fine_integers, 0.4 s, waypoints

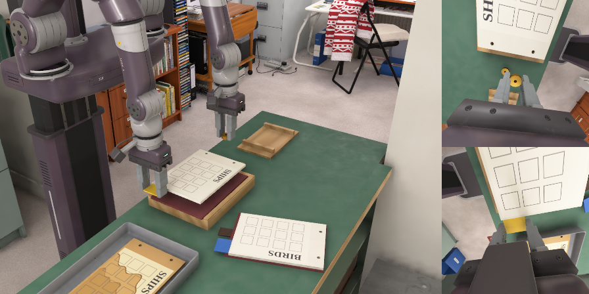R 387 -190 86, 1 0 -100, 100 0 1, 43. L 421 86 121, 1 0 -100, -100 -1 -1, 24. Base. Camera 1049 -891 747, -48 72 -50, 84 55 -1
38744,-18995,8586,22249,22158,91,4338,42129,8605,12117,-22239,22128,-170,2410,0,0,0

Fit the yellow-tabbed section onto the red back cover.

38751,-18777,7726,22260,22163,152,3338,42115,8608,12138,-22238,22126,-173,15,6,-6,0
